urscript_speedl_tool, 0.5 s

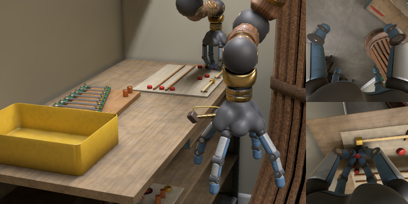R 290 624 2413, 0 100 0, -95 0 -30, 17, tips 0 -18 179, 19 0 179, 0 19 179, -17 0 179. L 191 548 1118, 0 100 0, -80 0 60, 195, tips 0 110 179, 110 0 179, 0 -110 179, -110 0 179. Base. Camera 653, -1 32 95, 100 2 0

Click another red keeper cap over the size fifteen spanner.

speedl(in_tool([0.023, 0.049, -0.056, 0.00, 0.00, -0.02]), a=5) # right
rq_move(253) # right
set_thumb([0.000, 0.000, 0.000]) # right
set_index([0.000, 0.000, 0.000]) # right
set_middle([0.000, 0.000, 0.000]) # right
set_ring([0.000, 0.000, 0.000]) # right
speedl(in_tool([0.000, 0.000, 0.000, 0.00, 0.00, 0.00]), a=5) # left
rq_move(0) # left
set_thumb([0.000, 0.000, 0.000]) # left
set_index([0.000, 0.000, 0.000]) # left
set_middle([0.000, 0.000, 0.000]) # left
set_ring([0.000, 0.000, 0.000]) # left
set_base([0.000, 0.000, 0.000])
